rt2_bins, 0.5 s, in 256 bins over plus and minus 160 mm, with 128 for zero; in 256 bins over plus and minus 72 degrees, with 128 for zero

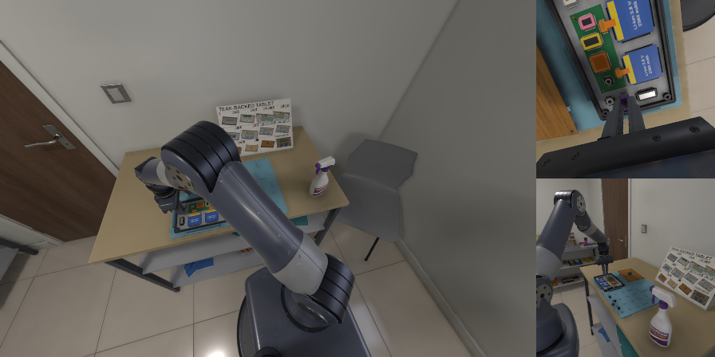R 450 375 41, 0 0 -100, -100 1 0, 10. Base. Camera 15 136 675, 61 -16 -77, -25 -97 0

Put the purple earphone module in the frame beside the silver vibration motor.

0 128 128 117 128 128 128 238 128 128 128
